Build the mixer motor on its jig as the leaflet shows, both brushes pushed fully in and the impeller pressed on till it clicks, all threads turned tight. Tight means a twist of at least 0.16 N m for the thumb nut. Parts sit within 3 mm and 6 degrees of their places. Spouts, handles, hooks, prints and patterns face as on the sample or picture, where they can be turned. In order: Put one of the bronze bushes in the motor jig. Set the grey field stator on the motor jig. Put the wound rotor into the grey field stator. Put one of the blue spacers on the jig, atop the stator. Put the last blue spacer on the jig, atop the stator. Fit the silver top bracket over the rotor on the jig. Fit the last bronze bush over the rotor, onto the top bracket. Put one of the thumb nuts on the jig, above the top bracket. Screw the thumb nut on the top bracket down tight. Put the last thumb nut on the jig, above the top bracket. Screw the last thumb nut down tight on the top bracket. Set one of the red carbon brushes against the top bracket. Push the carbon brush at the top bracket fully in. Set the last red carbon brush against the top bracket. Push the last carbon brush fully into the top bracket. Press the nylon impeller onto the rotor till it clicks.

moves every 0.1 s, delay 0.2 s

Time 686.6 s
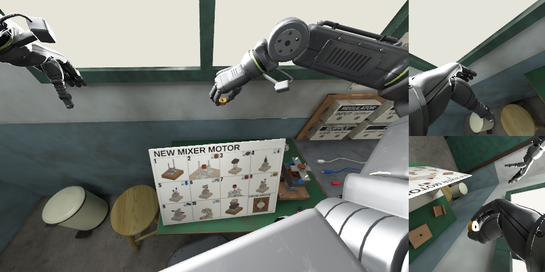C549 R514562338491591540403501478018t513523604i520554606m505554605r491535547l482535543e605535296 L423545321500600500531500405081t513510603i518411604m503410605r489410602l476412586e391506233

hold
B499499499
B495493493
B487483482
B478471469
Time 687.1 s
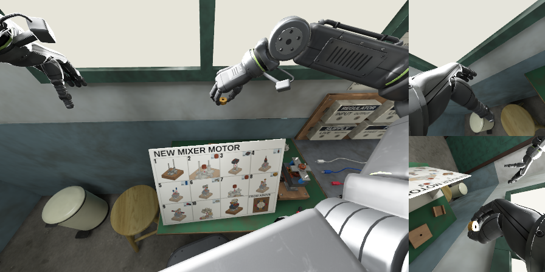C549 R515562338492591540403501478018t513523604i520554606m505554605r491535547l482535543e607535295 L424545321500600500531500405081t513510603i518411604m503410605r489410602l476412586e392506234

B471462458
Rt502512497i499492498m499494497r500501500 B466457452
B464455450
B466457452
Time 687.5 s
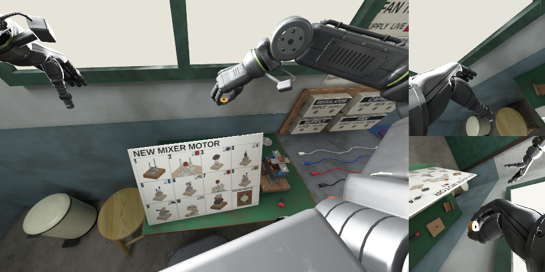C549 R515562338492591540403501478018t513523604i520554606m505554605r491535547l482535543e612535292 L424545321500600500531500405081t513510603i518411604m503410605r489410602l476412586e396505234

B471462458
B477471467
B485481479
hold
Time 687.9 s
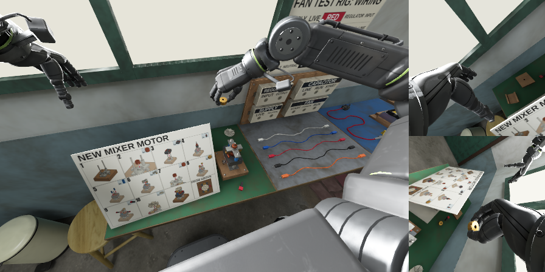C549 R514562338491591540403500478018t513523604i520554606m505553604r491536547l482535543e606535295 L423545321500600500531500405081t513510603i518411604m503410605r489410602l476412586e391506234

Rt500513497
hold
hold
hold
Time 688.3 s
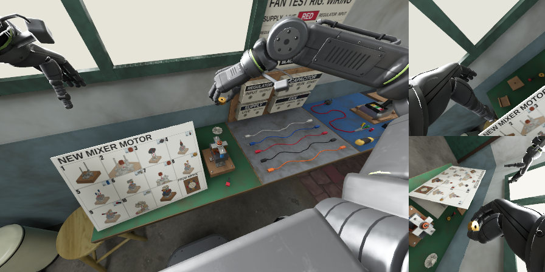C549 R514562338492591540403501478018t513523605i520554606m505553604r491536547l482535543e604535297 L423546321500600500531500405081t513510603i518411604m503410605r489410602l476412586e390506233

hold
hold
hold
hold
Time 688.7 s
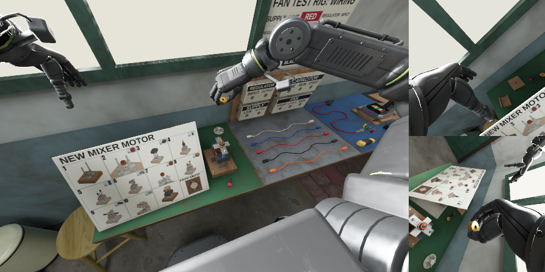C549 R514562338491591540403500478018t513523605i520554606m505553604r491536547l482535543e605535296 L423545321500600500531500405081t513510603i518411604m503410605r489410602l476412586e391506233

hold
R500499498
hold
hold
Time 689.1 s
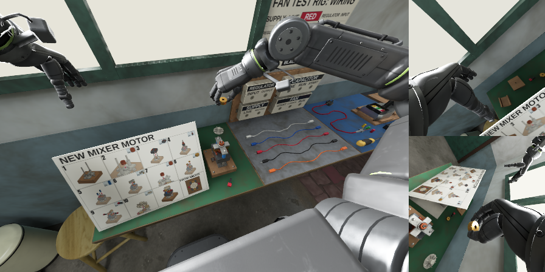C549 R514562338492591539403501478018t513523605i520554606m505553604r491536547l482535543e606535296 L424545321500600500531500405081t513510603i518411604m503410605r489410602l476412586e391506233

R500500499
R500505500500499500500
R500512501500498500500
R501525503500496500500t500513497m501496499
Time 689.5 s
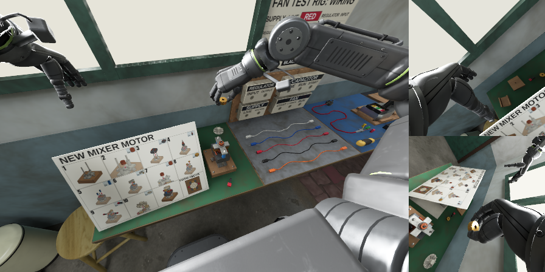C549 R514562338491591540403501478018t513523605i520554606m505553604r491536547l482535543e605535296 L423545321500600500531500405081t513510603i518411604m503410605r489410602l476412586e391506233

R501538505500494500500
R501551507500493500500
R501558509499492500500
R502563509499491500500e497517508
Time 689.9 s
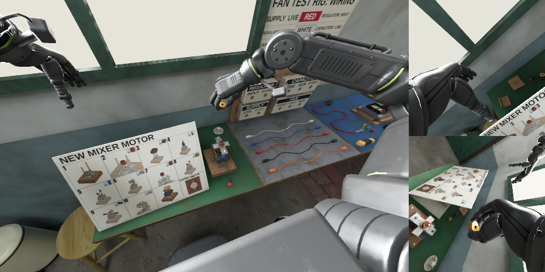C549 R514571340490592539404500473018t512523605i520554606m506554605r491536547l482535543e606539297 L423545321500600500531500405081t513510603i518411604m503410605r489410602l476412586e391506234

R502563508499491500500e495516509
R501558506500492500500e493514510
R501551503500493500500
R501539501
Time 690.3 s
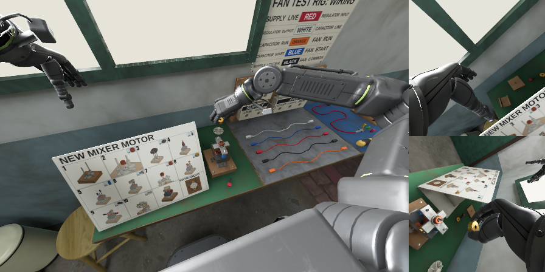C549 R515594343485592536407500463018t512523605i520554606m506554605r491536547l482535543e604545300 L423545321500600500531500405081t513510603i518411604m503410605r489410602l476412586e391506233

R501527499
R500515499
hold
Rt502513497m499494498
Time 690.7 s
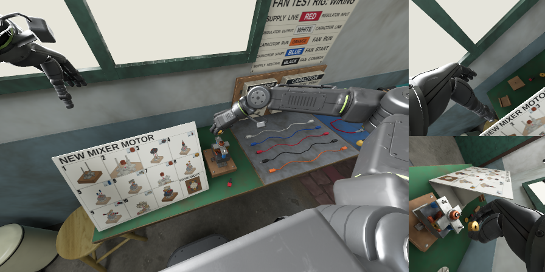C549 R515604344484592535409500459018t512523605i520554606m506554605r491536547l482535543e603548302 L424545321500600500531500405081t513510603i518411604m503410605r489410602l476412586e391506233

hold
hold
hold
hold
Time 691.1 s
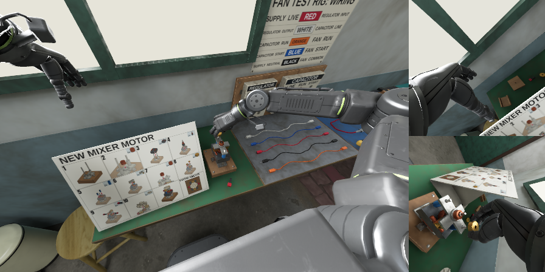C549 R515605344484592535409500459018t512523605i520554606m505554605r491536547l482535543e603548302 L424545321500600500531500405081t513510603i518411604m503410605r489410602l476412586e391506233

R499498499
hold
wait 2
R500500498500500499500
R500501498499500498500
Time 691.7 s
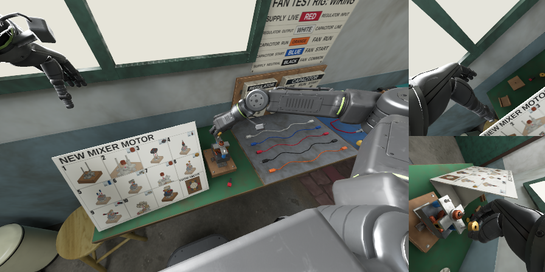C549 R515605344484592535409500459018t512523605i520554606m505554605r491536547l482535543e603548302 L424545321500600500531500405081t513510603i518411604m503410605r489410602l476412586e391506233

R500503498497500497500
R500504499497500497500
R500506499
R500507499
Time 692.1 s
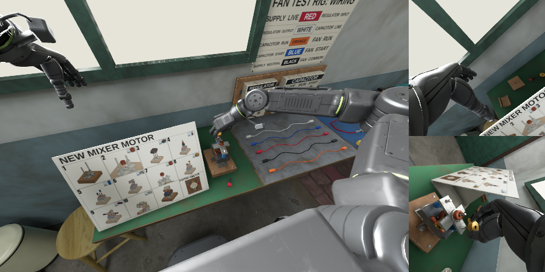C549 R515606343486593533409501459018t512523605i520554606m505554605r491536547l482535543e602548303 L424545321500600500531500405081t513510603i518411604m503410605r489410602l476412586e391506233

R500507498
R500506498
R500506499
Rt503514496
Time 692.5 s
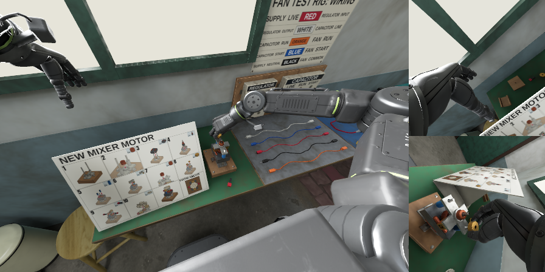C549 R515609343487594533409502459018t512523605i520553606m505553605r491536547l482535543e602549303 L424545321500600500531500405081t513510603i518411604m503410605r489410602l476412586e391506233

hold
hold
R500500498500501500500t501510497i499494498m500497498
R500500498500502500500t500504499i500498499m500499499
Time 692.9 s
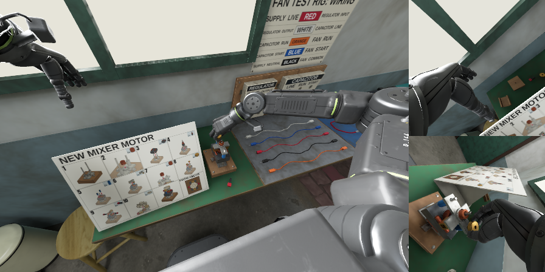C549 R515610344487594533409502459018t513522605i520553606m505553605r491536547l482535543e601549304 L423545321500600500531500405081t513510603i518411604m503410605r489410602l476412586e391506233

Rt500499500i500501500m500501500
R500499499499501500500t500499500i500502500m500501500
R500500500496498498500t500498500i500502500m500502500
R500500501492494496500t501498500i500503500m500503500
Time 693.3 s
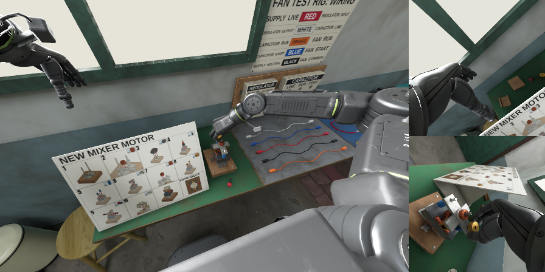C549 R515610343488594533408502460021t512520605i520555606m505554605r491536547l482535543e602549303 L424545321500600500531500405081t513510603i518411604m503410605r489410602l476412586e391506233

R500501501489491494500t501495500i500506500m500506500r500499501l500500501
R499500502487490493500i500507500m500507501l500500502
R499500502486489492500t500497500r500498505l500499502e474495520
R499500502485489492500r500499504l501498505
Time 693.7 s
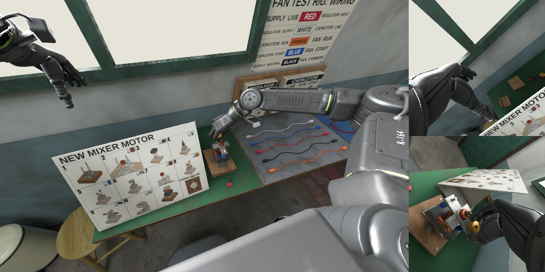C549 R515610344491597521412502453031t513517605i520560606m505560605r491535548l481535544e598549307 L423545321500600500531500405081t513510603i518411604m503410605r489410602l476412586e391506233

R499500501486489492500l500499503
R500500500487491493500r500500502
R506500493491494495500l500500501
R512500488r500500502
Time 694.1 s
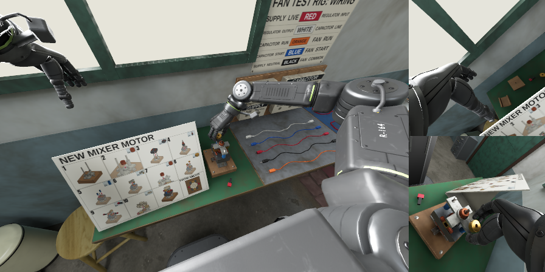C549 R515611344498600505418501442035t513515605i520563606m505562606r491534552l481534547e589548313 L424545321500600500531500405081t513510603i518411604m503410605r489410602l476412586e391506233

R515499495l501500501
R513499508r500500502l501500501
R504499518
R494500522i500496499l500500501
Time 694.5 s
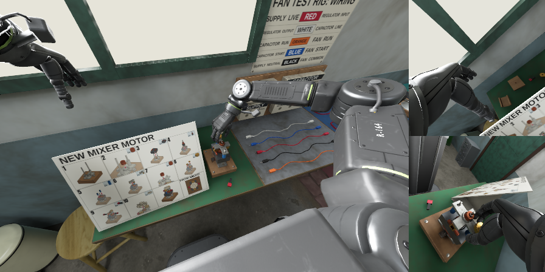C549 R519611343500600500420500440037t513515605i520566606m505564606r491534554l482533549e590549313 L424545321500600500531500405081t513510603i518411604m503410605r489410602l476412586e391506233

R483501517m500494498r500500501e477499513
R477501508m500491498
R478500495i498493500l500499501
R484499482i499495500m500499500
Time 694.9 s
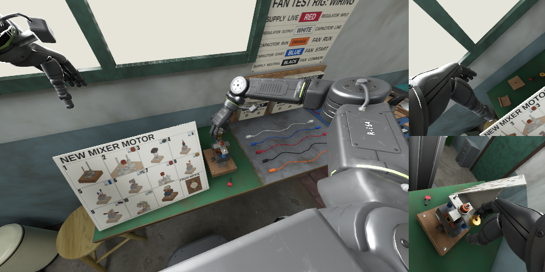C549 R515611348500600500420500440036t513515605i521565605m505563605r491534555l482533550e584549316 L423545321500600500531500405081t513510603i518411604m503410605r489410602l476412586e391506234

R496499475i500499500m500501500
R507499474i500501500
R518499482t501502499
R524499492e517501490
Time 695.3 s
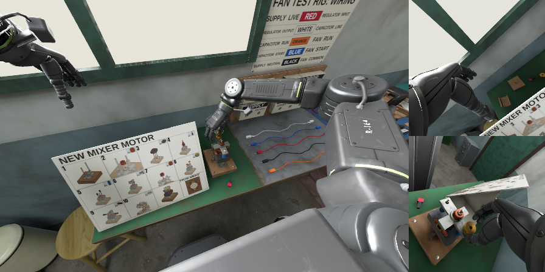C549 R512611342500600501420501440039t509511605i520562605m505562605r491534555l482532550e586548315 L424545321500600500531500405081t513510603i518411604m503410605r489410602l476412586e391505233

R523499505t504507499e510501494
R516499516t501502500e500500500
R504500523e487500508
R494501524i500495500
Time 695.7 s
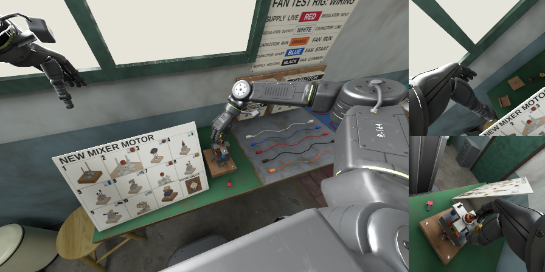C549 R519611342500600500420500440036t513517604i520567606m505563605r491534555l482532550e590548313 L424545321500600500531500405081t513510603i518411604m503410605r489410602l476412586e391506234

R484501518
R478501508m499492499
R478500494i499492499
R483500482m500499500
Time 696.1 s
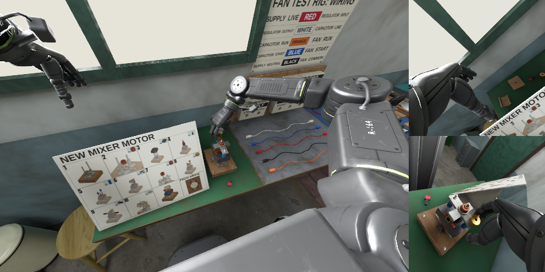C549 R515611348500600500420500440035t513516604i520566606m505563605r491534555l482532550e585548316 L424545321500600500531500405081t513510603i518411604m503410605r489410602l476412586e391506234

R495499475i500499500m500501500
R507499474i500501500
R518499482t501501500e519499489
R524499491i500501500e517500490
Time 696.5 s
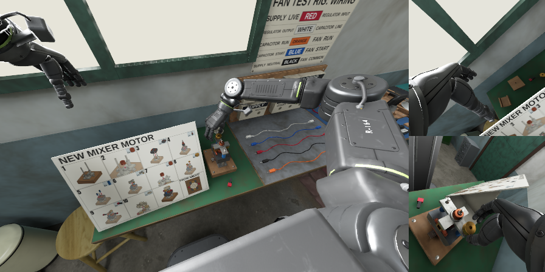C549 R512611342500600501420501440038t508511604i520561605m505562605r491534555l482532550e586548315 L424545321500600500531500405081t513510603i518411604m503410605r489410602l476412586e391505233

R523499505t505507500e510501494
R517499516t502503500e500500500
R505500523t500501500
R494501524
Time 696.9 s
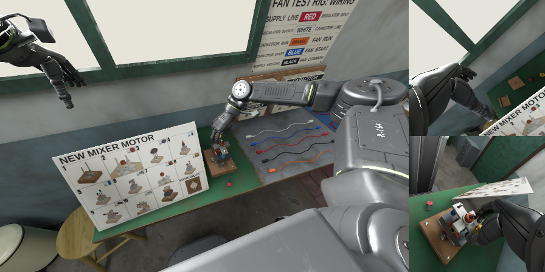C549 R519611343500600501420500440036t513517604i520567606m505563605r491534555l482532550e590548313 L424545321500600500531500405081t513510603i518411604m503410605r489410602l476412586e391506234

R484501517t499499500i500495500m499495500
R478501508m499492499
R478500494i498492499m500495499
R483500483i499494499m500499500
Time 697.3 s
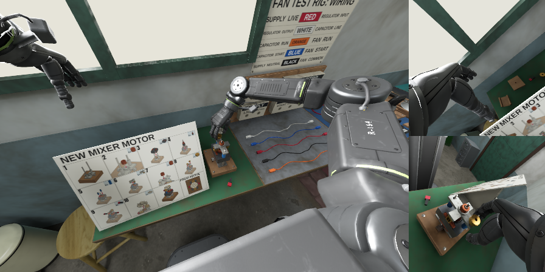C549 R514611348500600500420500440034t513516604i520563606m505562605r491534555l482532550e585549316 L423546321500600500531500405081t513510603i518411604m503410605r489410602l476412586e391506233

R495499475i500499500
R507499475i500502500m500501500e514496492
R518499482
R524499491t505506500
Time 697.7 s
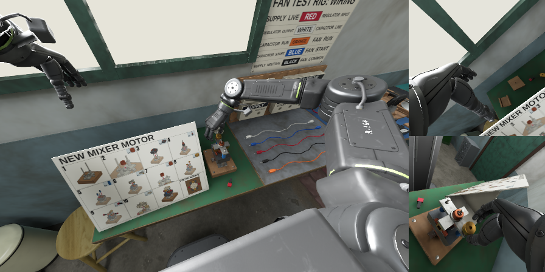C549 R512611342500600501420501440038t508511604i520561605m505562605r491534555l482532550e586548315 L424545321500600500531500405081t513510603i518411604m503410605r489410602l476412586e391506233

R523499505t505507500
R517499516t502503500
R505500523t500501500
R494501523t499499500i500495500
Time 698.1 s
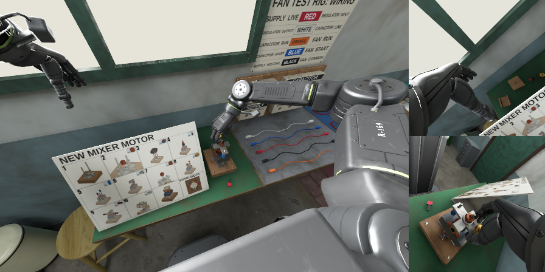C549 R519610343500600501420500440036t513517605i520567605m505563605r491534555l482532550e590548313 L424545321500600500531500405081t513510603i518411604m503410605r489410602l476412586e391506234

R483501517i500495500
R477501508m499492499e478499512
R478500495i499492500e486496507
R484499483m500499500e497495501
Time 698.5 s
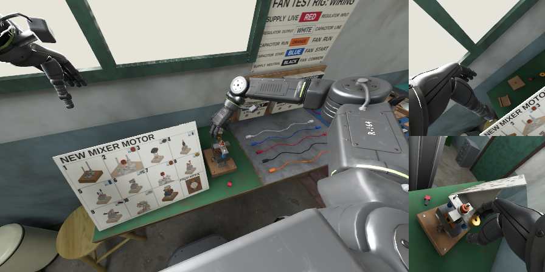C549 R515611348500600500420500440035t513516605i520565606m505563605r491534555l482532550e585549316 L423545321500600500531500405081t513510603i518411604m503410605r489410602l476412586e391506234

R495498475i500499500e507495496
R507499474i500502500
R518499482
R524500491t505506500m500501500
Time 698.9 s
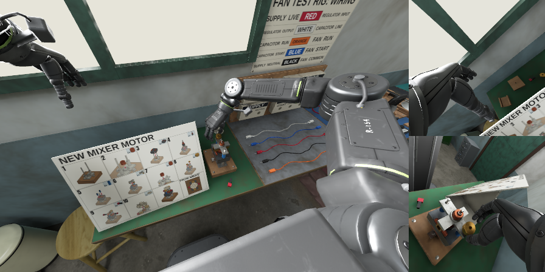C549 R512611342500600501420501440038t508511605i520561606m505562605r491534555l482532550e586547315 L424545321500600500531500405081t513510603i518411604m503410605r489410602l476412586e391505233

R523499505t505507500
R517499516t502503500
R505500523t500501500
R494501523t499499500i500495499
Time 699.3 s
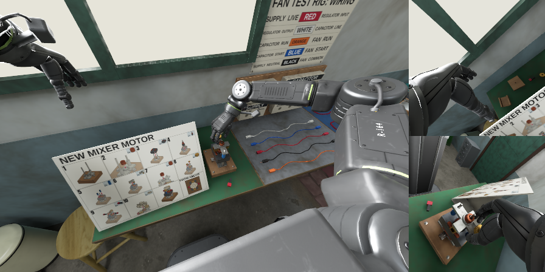C549 R519610343500600501420500440036t513517605i520567606m505563605r491534555l482532550e590548313 L424545321500600500531500405081t513510603i518411604m503410605r489410602l476412586e391506234

R484501518i500494499m499495500
R478501508m499492500e478498512
R478501495m500495500
R483500483i498494500m500499500
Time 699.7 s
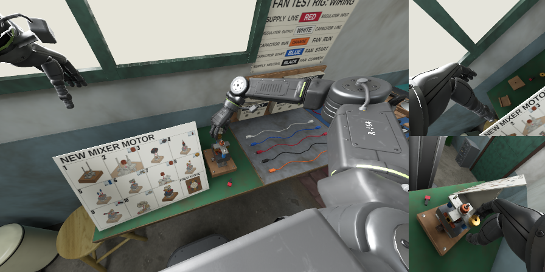C549 R514611348500600500420500440034t513516605i521563605m505562606r491534555l482532550e585549316 L423546321500600500531500405081t513510603i518411604m503410605r489410602l476412586e391506233

R495499475i499499500
R507498474i500501501m500501500
R518499482i500502500
R523499490t505506500
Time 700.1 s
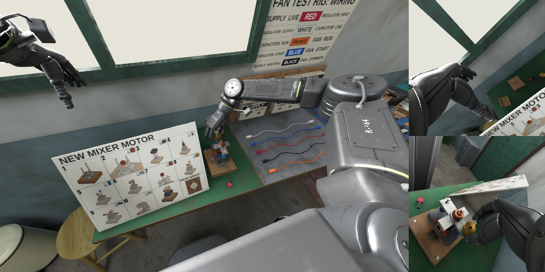C549 R512611342500600501420501440038t508511605i520561605m505562606r491534555l482532550e586548315 L424545321500600500531500405081t513510603i518411604m503410605r489410602l476412586e391506233

R519499496t505507500i500501500
Rt502503500
Rt500501500
Rt499499500
